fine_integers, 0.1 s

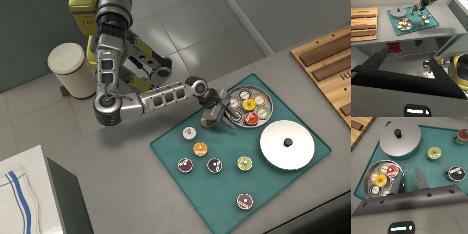R 482 -468 121, 63 -28 -72, -41 -91 0, 32. L 377 163 347, 18 -80 -58, -98 -12 -13, 110. Camera 374 -933 1142, -9 43 -90, 100 2 -9
48204,-46824,12081,27178,-5807,10841,3162,37710,16338,34721,17517,-16554,10304,11000

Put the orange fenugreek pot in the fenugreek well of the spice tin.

44847,-48859,12040,26696,-6814,10726,3162,37721,16326,34719,17546,-16547,10308,11000
